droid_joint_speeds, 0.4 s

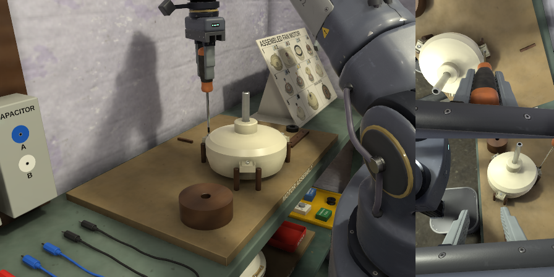R joints 72 9 37 97 15 89 -127, 330 -341 277, 1 70 -71, 100 0 1, 46. L joints -42 64 -14 43 -4 85 95, 539 -119 235, 0 0 -100, 86 -51 0, 29. Torso joints 543. Base. Camera 60 577 405, 53 -77 -37, -83 -56 -3

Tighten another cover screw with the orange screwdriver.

[0.00, 0.00, 0.00, 0.00, 0.00, 0.00, 0.00, 0.58, -0.07, 0.01, -0.18, 0.02, 0.15, -0.01, 1.00, 1.00, 0.000, 0.000, 0.000, 0.000]
